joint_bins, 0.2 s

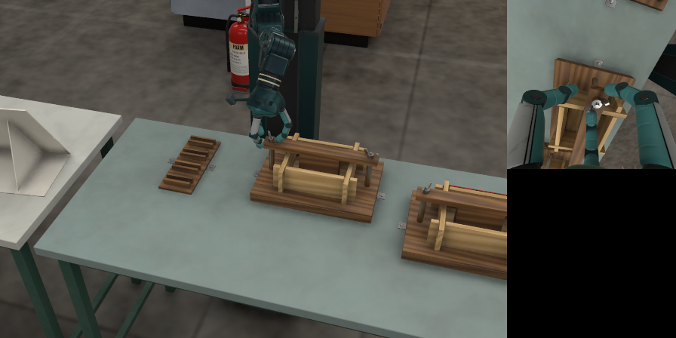R joints -23 -11 120 -25 -78 -142, 358 72 148, 0 0 -100, -96 28 0, 48, tips 0 -32 152, 28 16 152, -29 17 152. Torso joints 833. Base. Camera 1622 452 1133, -73 -24 -64, -29 96 -3

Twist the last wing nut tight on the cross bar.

126 127 129 135 133 116 57 128 135 128 122 124 128 134 124 128 128 128 128 128
